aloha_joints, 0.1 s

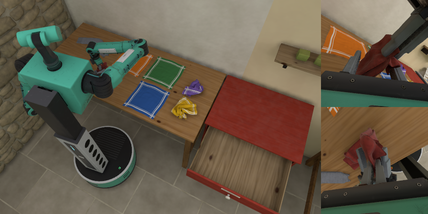R joints 81 11 -103 108 -103 79 -48, 427 52 1002, -1 0 -100, -54 -84 0, 6. L joints -20 17 -29 116 -157 0 -168, 445 47 963, 84 -54 0, -47 -72 51, 61. Torso joints 789. Base. Camera -537 -849 2385, 48 20 -85, 34 -94 -4
[-0.347, 0.297, -0.500, 2.025, -2.735, 0.004, -2.938, 0.55, 1.421, 0.200, -1.793, 1.886, -1.790, 1.378, -0.844, 0.06, 0.789, 0.000, 0.000, 0.000]

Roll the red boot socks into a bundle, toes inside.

[-0.339, 0.292, -0.502, 2.017, -2.736, 0.006, -2.938, 0.28, 1.421, 0.199, -1.793, 1.885, -1.789, 1.379, -0.845, 0.06, 0.789, 0.000, 0.000, 0.000]
